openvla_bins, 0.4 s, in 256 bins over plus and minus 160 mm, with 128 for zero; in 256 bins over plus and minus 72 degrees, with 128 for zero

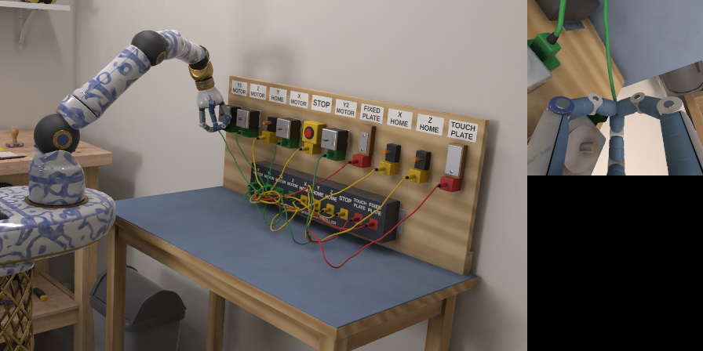R -149 -149 2208, 23 90 38, -92 8 38, 0, tips 0 -6 132, 7 5 132, -7 6 132. Base. Camera 582, 7 -97 -23

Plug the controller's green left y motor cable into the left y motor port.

135 129 136 128 128 128 47 128 128 128 128 128 128 128 128 128 127 128 128
